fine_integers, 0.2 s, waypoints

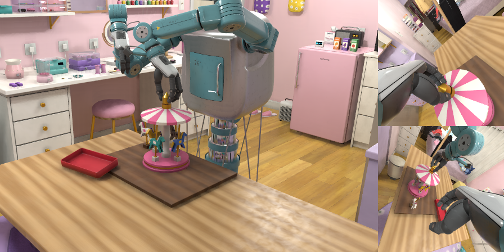R 503 -79 297, 0 0 -100, 55 84 0, 46, tips 15 16 125, 24 77 125, 6 77 125. L 539 205 247, 0 0 -100, 16 -99 0, 24, tips 15 -26 125, 23 -65 125, 6 -66 125. Base. Camera 1366 1157 587, -66 -68 -33, -72 69 2
50325,-7935,29698,-8928,-30089,-20,4642,1500,1588,12462,2354,7716,12549,644,7745,12501,53922,20450,24716,31310,2548,12,2445,1478,-2567,12468,2345,-6461,12480,596,-6563,12517,0,0,0

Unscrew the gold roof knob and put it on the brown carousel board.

50319,-7935,29716,-8929,-30090,-16,4642,1454,1597,12427,2352,7737,12551,649,7764,12506,53922,20450,24616,31407,-602,11,2692,1476,-2645,12368,2345,-6679,12480,596,-6863,12518,3,2,-1
